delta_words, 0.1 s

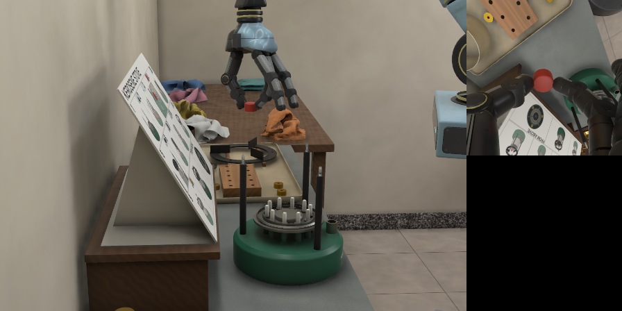R 41 303 1470, 2 99 -12, 84 -8 -54, 24, tips 0 -26 175, 30 95 176, 0 21 177, -30 95 176. Base. Camera 1369, 0 29 96, 100 0 0

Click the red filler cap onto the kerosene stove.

R right 39 near 54 cw 10 close 15t500507498i500500500m500490497r500501500 B500500500
